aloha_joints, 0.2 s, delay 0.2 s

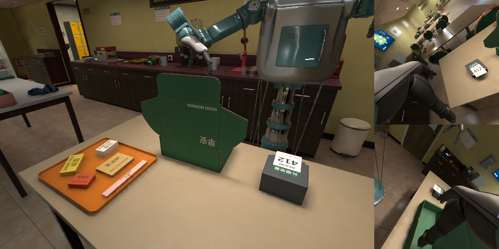R joints 37 56 -9 79 89 -94 -60, 452 -428 315, 0 0 -100, 44 90 0, 96, tips 15 -12 123, 21 106 124, 4 106 125. L joints 90 31 -71 105 58 -95 67, 512 115 440, 0 0 -100, -100 0 0, 96, tips 15 12 123, 21 -106 124, 4 -106 125. Torso joints 449. Base. Camera 1219 -228 458, -85 -29 -45, -31 95 -3
[1.578, 0.548, -1.246, 1.833, 1.005, -1.650, 1.166, 1.00, 0.015, 0.012, 0.123, 0.021, -0.106, 0.124, 0.004, -0.106, 0.125, 0.643, 0.977, -0.156, 1.385, 1.550, -1.644, -1.050, 1.00, 0.015, -0.012, 0.123, 0.021, 0.106, 0.124, 0.004, 0.106, 0.125, 0.449, 0.000, 0.000, 0.000]

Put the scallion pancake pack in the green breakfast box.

[1.579, 0.543, -1.248, 1.827, 1.004, -1.650, 1.165, 1.00, 0.015, 0.012, 0.123, 0.021, -0.106, 0.124, 0.004, -0.106, 0.125, 0.649, 0.973, -0.160, 1.371, 1.547, -1.644, -1.059, 1.00, 0.015, -0.012, 0.123, 0.021, 0.106, 0.124, 0.004, 0.106, 0.125, 0.449, 0.012, -0.057, 0.038]
